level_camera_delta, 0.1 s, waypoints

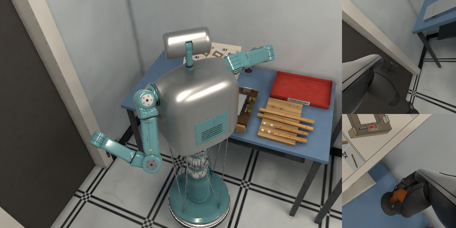R 458 1305 1687, 0 100 0, 20 0 98, 13, tips 15 31 124, 25 58 125, 6 60 125. L -479 1205 939, 0 100 0, 45 0 -89, 96, tips 15 12 123, 21 -106 124, 4 -106 125. Base. Camera 1401, -7 72 69, 100 9 0

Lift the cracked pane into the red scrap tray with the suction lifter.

R492450483500497501488t503525491i496486495m499488494 L500500500 B500500500
